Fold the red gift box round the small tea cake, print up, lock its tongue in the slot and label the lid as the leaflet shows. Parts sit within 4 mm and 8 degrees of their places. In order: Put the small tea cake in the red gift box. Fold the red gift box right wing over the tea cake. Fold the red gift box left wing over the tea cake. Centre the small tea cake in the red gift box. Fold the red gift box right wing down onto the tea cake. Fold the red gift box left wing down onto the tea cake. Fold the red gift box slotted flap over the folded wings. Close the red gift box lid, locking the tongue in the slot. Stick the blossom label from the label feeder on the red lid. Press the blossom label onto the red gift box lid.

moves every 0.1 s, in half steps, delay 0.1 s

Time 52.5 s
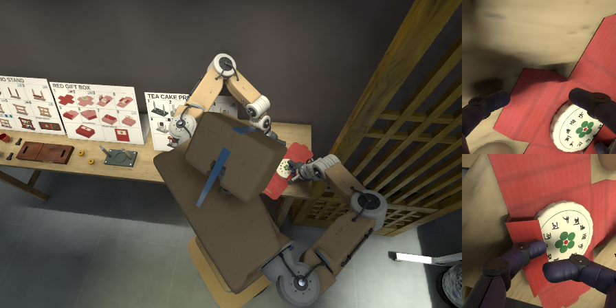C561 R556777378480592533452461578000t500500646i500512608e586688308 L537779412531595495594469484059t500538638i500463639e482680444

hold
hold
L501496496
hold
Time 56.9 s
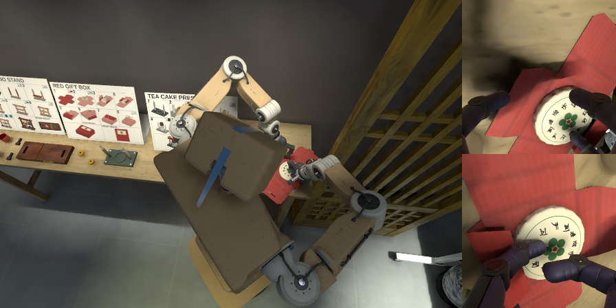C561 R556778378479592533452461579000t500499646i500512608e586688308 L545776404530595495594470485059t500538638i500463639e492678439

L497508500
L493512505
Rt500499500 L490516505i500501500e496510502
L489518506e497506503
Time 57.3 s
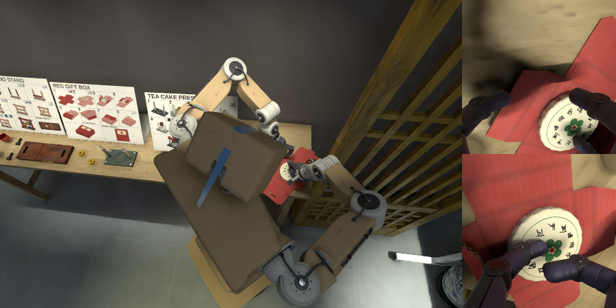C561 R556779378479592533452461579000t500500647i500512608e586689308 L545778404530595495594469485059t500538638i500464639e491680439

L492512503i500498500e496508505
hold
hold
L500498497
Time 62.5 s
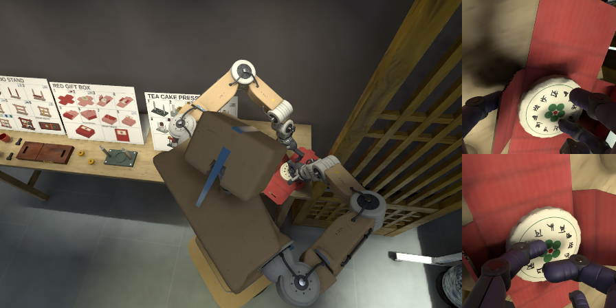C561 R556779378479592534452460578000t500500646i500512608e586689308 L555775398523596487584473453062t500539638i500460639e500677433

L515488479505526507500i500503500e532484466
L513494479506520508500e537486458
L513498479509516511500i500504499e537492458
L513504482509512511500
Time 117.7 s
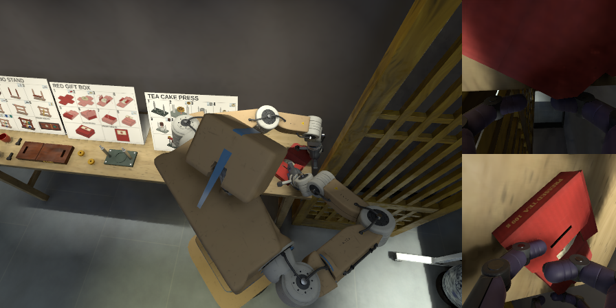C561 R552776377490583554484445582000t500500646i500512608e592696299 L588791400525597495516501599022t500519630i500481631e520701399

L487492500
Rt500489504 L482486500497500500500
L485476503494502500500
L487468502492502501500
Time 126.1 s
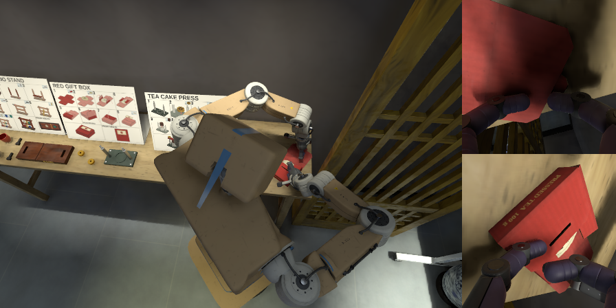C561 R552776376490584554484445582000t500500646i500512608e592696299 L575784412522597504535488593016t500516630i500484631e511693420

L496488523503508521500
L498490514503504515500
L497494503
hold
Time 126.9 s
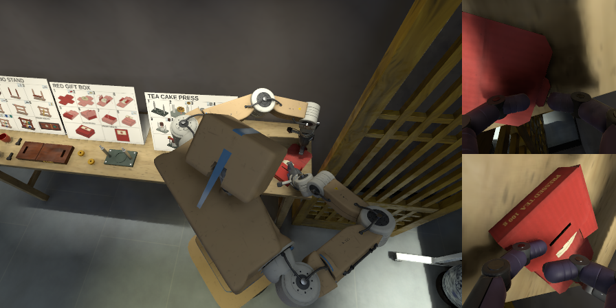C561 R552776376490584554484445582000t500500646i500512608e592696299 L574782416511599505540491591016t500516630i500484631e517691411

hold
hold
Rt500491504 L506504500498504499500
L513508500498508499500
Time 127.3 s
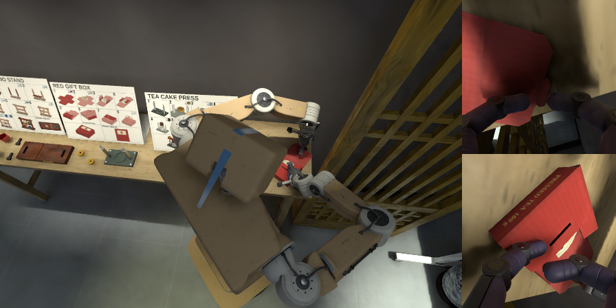C561 R552776376490584554484445582000t500500646i500512608e592696299 L575783416511599505540491591016t500516630i500484631e517691411

L510512501500508500500
L501516498500504500500
L494512495
L491502492
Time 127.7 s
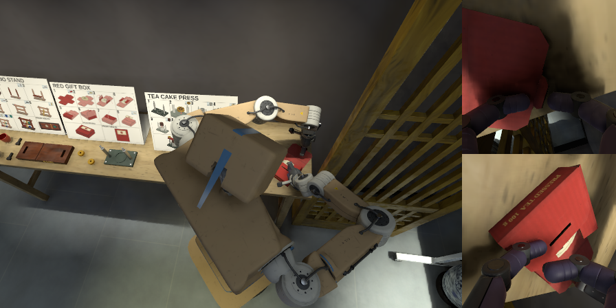C561 R552776376490584554484445582000t500500646i500512608e592696299 L577786415511599503544492589016t500516630i500484631e519695406

L489496491504500498500
L489494491507498495500
L489494491507498495500
L489494491505500497500
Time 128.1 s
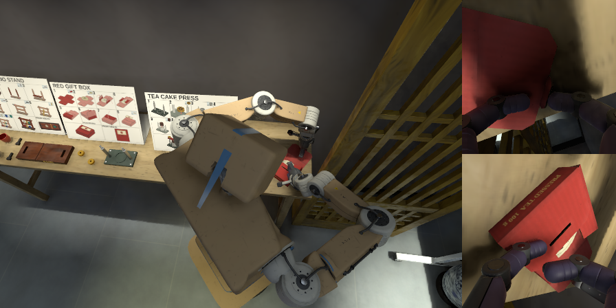C561 R552776376490584554484445582000t500500646i500512608e592696299 L575786414514599507543488589017t500517630i500484631e517694410

L491494492504500498500t500500499
L491496492
L492498493499500502500
L493498496
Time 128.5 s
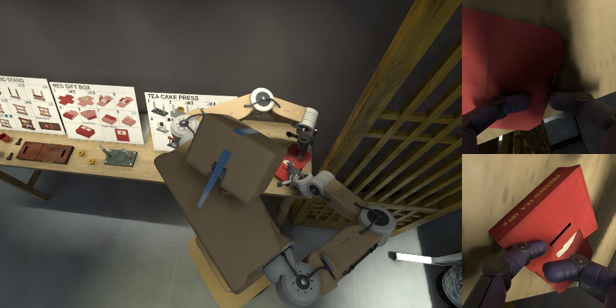C561 R552776376490584554484445582000t500500646i500512608e592696299 L574785412515598509543485589018t500518630i500484631e516692413

L493498496t500498499
Lt500497499
hold
hold
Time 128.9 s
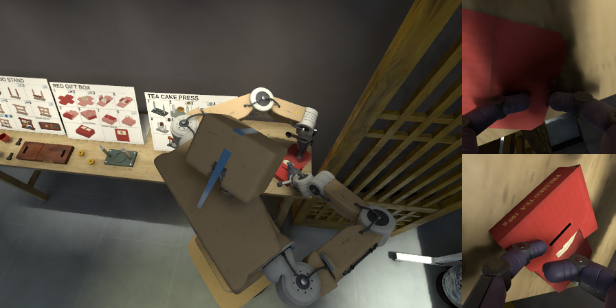C561 R552776376490584554484445582000t500500646i500512608e592696299 L574786412514599509543486589017t500517630i500484631e516692413

Rt500490504 Lt500498499
hold
hold
hold
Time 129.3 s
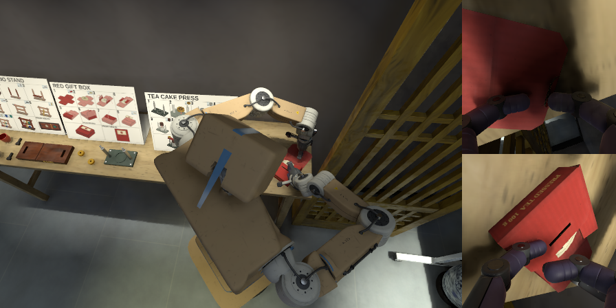C561 R552776376490584554484445582000t500500646i500512608e592696299 L574785412514599508543486589016t500516630i500484631e516692413

Lt500498500
Rt500491504
hold
L498498499t500499500
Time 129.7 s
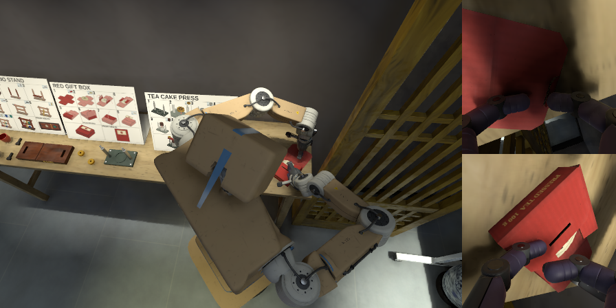C561 R552776376490584554484445582000t500500646i500512608e592696299 L573785412514599508543486589016t500516630i500484631e516692413

L502496504
L506494508497500500500
L510492513496500502500
L511492515495500503500t500501500
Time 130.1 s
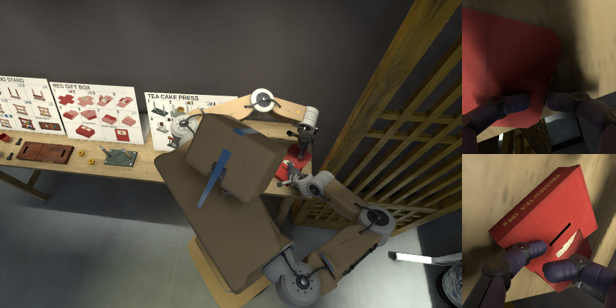C561 R552776376490584554484445582000t500500646i500512608e592696299 L575785413514599507543487589015t500515630i500484631e516692412

L506494508
hold
Lt500501500
L496496499498500499500
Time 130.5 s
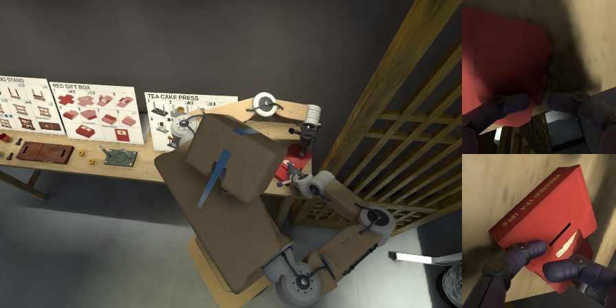C561 R552776376490584554484445582000t500500646i500512608e592696299 L576784415512599505543490590016t500516630i500484631e518693408

hold
hold
L495506503
L493514505500502503500
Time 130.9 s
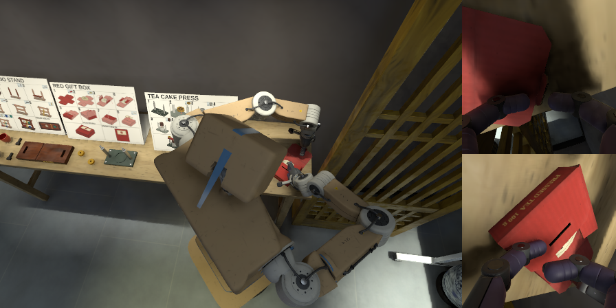C561 R552776376490584554484445582000t500500646i500512608e592696299 L576784415513599504543491590016t500517630i500484631e517693409

L495510503
L497500500500500500500
hold
hold
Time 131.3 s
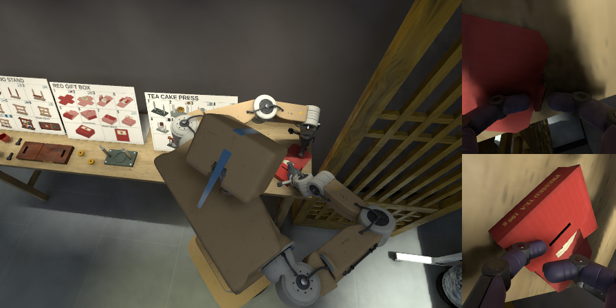C561 R552776376490584554484445582000t500500646i500512608e592696299 L576787416511599504544491589016t500517630i500484630e518695407

Lt500495500i500505500
hold
Li500505500
Lt500497500i500505500
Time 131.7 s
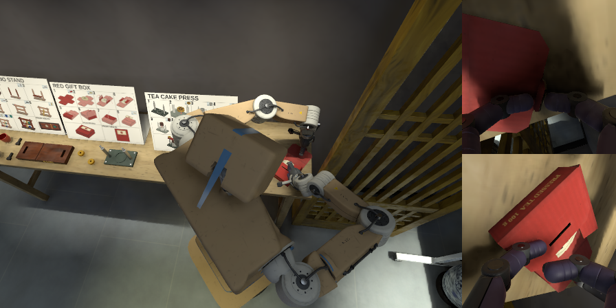C561 R552776376490584554484445582000t500500646i500512608e592696299 L576787416512599504544491589008t500512630i500488631e518695407

Lt500497500i500505500
Lt500502500i500505500
Rt500491503 Lt500501499i500501499
Lt500497498i500505497
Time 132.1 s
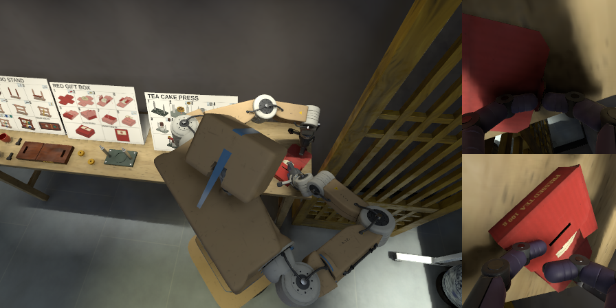C561 R552776376490584554484445582000t500500646i500512608e592696299 L576787416512599504544491589004t500511630i500491631e518695407

Lt500493496i500509494
Lt500496498i500506496
Rt500492504 Li500508495
Lt500498499i500509495
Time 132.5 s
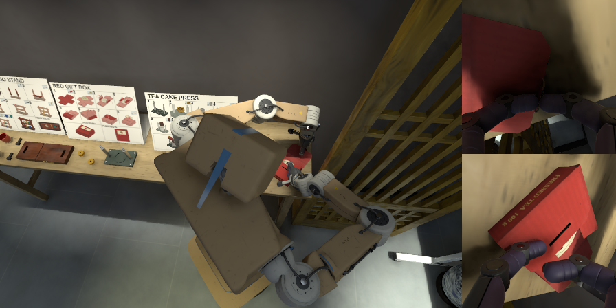C561 R552776377490584554484445582000t500500646i500512608e592696299 L576787416511599504544491589001t500509628i500492630e518695407

Lt500497499i500510494
Lt500496498i500511493
Li500511493
Lt500495498i500512493
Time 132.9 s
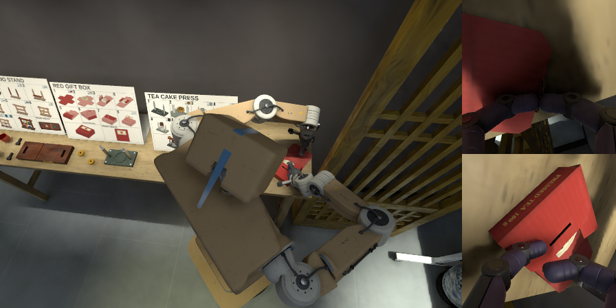C561 R552776377490584554484445582000t500500646i500512608e592696299 L576787416511599504544491589000t500508628i500492630e518695407

L494488500508502497500
L491466495525506492500
L485448490535508490500i500513492
L482444482536508486500
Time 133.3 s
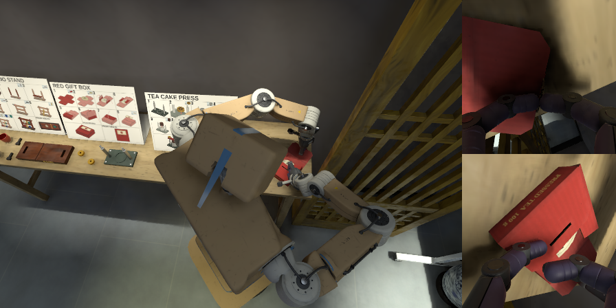C561 R552776377490584554484445582000t500500646i500512608e592696299 L575782415516598516547479586000t500508629i500493630e517692411

L478448476534510485500t500494497
Rt500491504 L475452473531514485500
L471458470530516486500e509470487
L466464466527514487500e515468471
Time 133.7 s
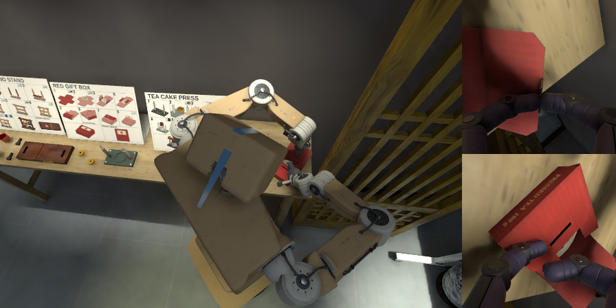C561 R552776377490584554484445582000t500500646i500512608e592696299 L571771411530588538550452572000t500509629i500494630e515683414

L465472462522512490500e518472460
L462480459515510492500e519476456
L460484458511508494500e519472448
Rt500490504 L458488456511508494500i500509494e521472433
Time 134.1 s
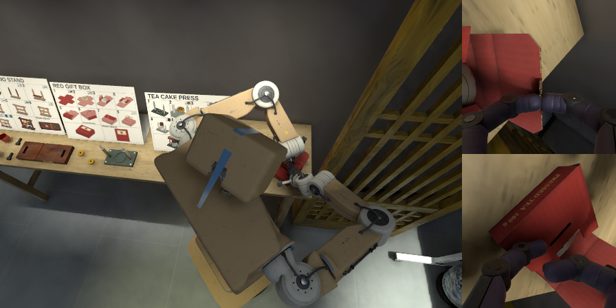C561 R552776377490584554484445582000t500500646i500512608e592696299 L564764403541578547550437559000t500509629i500495630e519676407

L465492464508506494500e515474439
L480496483
hold
hold
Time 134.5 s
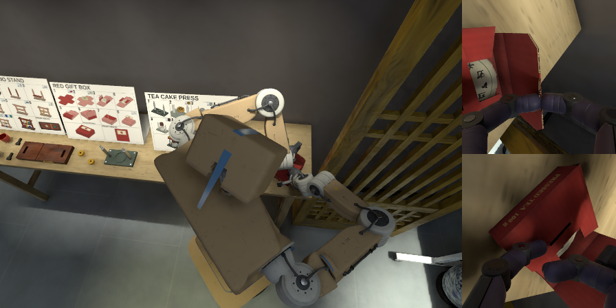C561 R552776377490583554484445582000t500501646i500511608e592697299 L559763398546574549550433554000t500509629i500495630e522671395

Rt500490505 L496498499
Lt500496498i500506497
L499496502497500503500t500499500i500501500
L506496508493498508500t500502500i500498500e491484519
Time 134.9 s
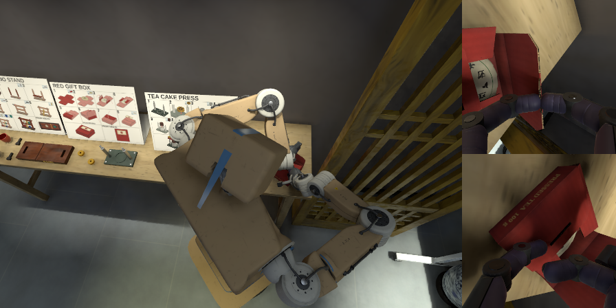C561 R552776377490583554484445582000t500501646i500511608e592697299 L559763398546574549550433555000t500509629i500495630e522671395

L517502520488498514500t500504500i500496499e484484539
Rt500489504i500499500 L525508529480500517500t500509501i500491499e476494564
L529512533476500519500t500522500i500478500e475498563
L529512533476500522500t500521501i500479501e477502551
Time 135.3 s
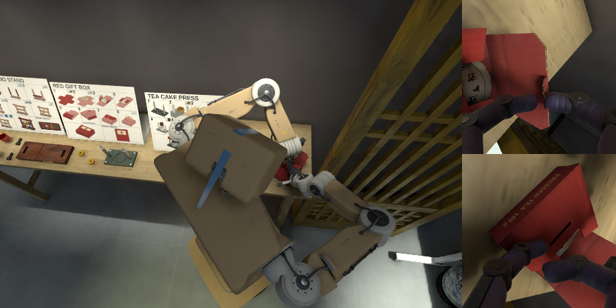C561 R552776377490583554485445582000t500501646i500511608e592697299 L563764402538582543556443560007t500514630i500491630e518669404

L529512533476502522500t500513500
L526516531476502522500t500502500
Ri500501500 L521522528475502523500
L517526526473504522500
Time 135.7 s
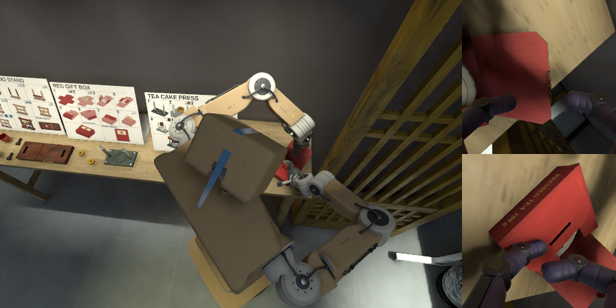C561 R552776377490583554484445582000t500500646i500511608e592696299 L569768408523594527564465569046t500533631i500471631e515671412

L513530525476506522500
L508532518479506519500e517562477
L501532508484506513500e511558478
L493526505491506508500e510540482
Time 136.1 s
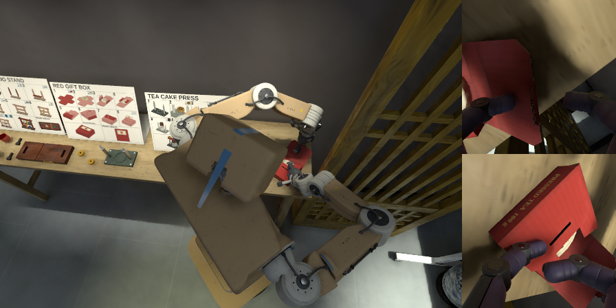C561 R552776377490583554484445582000t500500646i500511608e592696299 L572777413506600506571491570045t500531631i500470631e518681410

L495510503
hold
L497498497
L497498497
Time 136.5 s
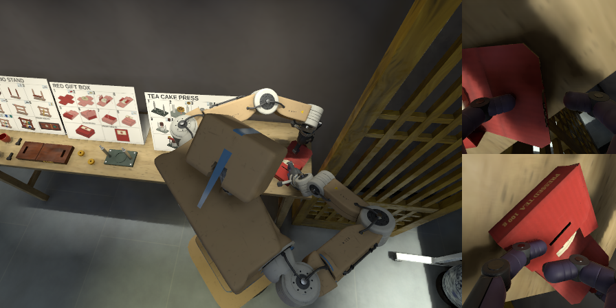C561 R552776377490583554484445582000t500500646i500511608e592697299 L572779414504600504572495569045t500531631i500470631e519685408

L494500498497500503500t500492500i500510500
L485506493491500511500t500490500i500512500
L479506487487502512500t500487500i500512500
Rt500489504 L476500482491504508500t500490499i500505500
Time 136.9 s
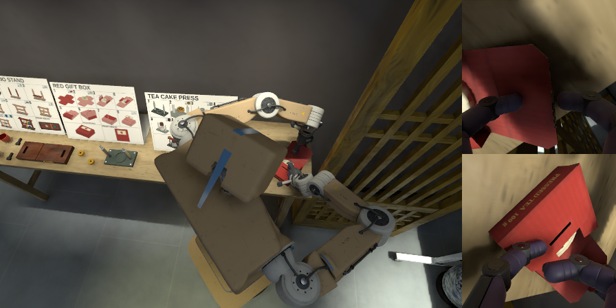C561 R552776377490583554484445582000t500500646i500511608e592697299 L570781413499600499573502569029t500523631i500478631e519687406

L472494481496506505500t500505499i500505500
L472484484501508498500t500504498i500503499
L474474488504510495500t500495495i500516492
L475470489505510494500t500482491i500525484
